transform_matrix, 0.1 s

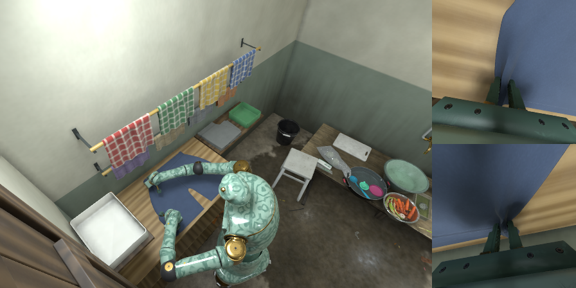R 738 -202 818, 45 -28 -85, 54 84 0, 17. L 480 85 815, 7 -6 -100, -54 -84 1, 18. Base. Camera 195 580 2275, 7 -64 -76, -99 -15 4
right matrix: -0.714 0.537 0.450 0.738 0.457 0.843 -0.282 -0.202 -0.531 0.005 -0.848 0.818; gripper: 0.017
left matrix: 0.841 -0.536 0.074 0.480 -0.533 -0.844 -0.055 0.085 0.092 0.007 -0.996 0.815; gripper: 0.018
base: 0.000 0.000 0.000

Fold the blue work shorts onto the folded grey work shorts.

right matrix: -0.715 0.538 0.447 0.737 0.458 0.843 -0.283 -0.207 -0.529 0.002 -0.849 0.814; gripper: 0.011
left matrix: 0.841 -0.537 0.071 0.477 -0.534 -0.844 -0.053 0.082 0.088 0.007 -0.996 0.811; gripper: 0.010
